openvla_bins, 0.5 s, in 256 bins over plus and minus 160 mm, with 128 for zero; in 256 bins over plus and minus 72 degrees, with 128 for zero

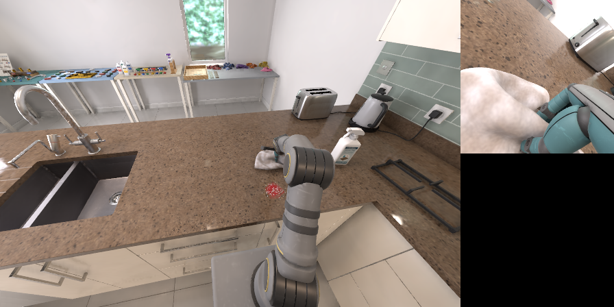R 253 25 841, 0 73 68, 44 -61 65, 7, tips 9 23 105, 18 41 105, 4 44 106. Base. Head -9 43. Camera 619, 0 -73 -68

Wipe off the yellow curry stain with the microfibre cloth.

181 120 137 128 128 128 0 128 128 128 128 128 128 128 128 128 128 128 128 128 128
